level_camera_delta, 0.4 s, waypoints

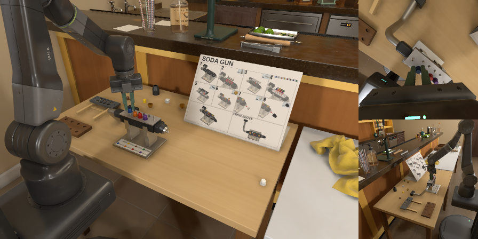R -198 483 857, 0 100 0, 97 0 24, 13. Base. Camera 1416, -1 54 84, 100 2 0

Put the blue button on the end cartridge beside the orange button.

R500508500500500500487 B500500500
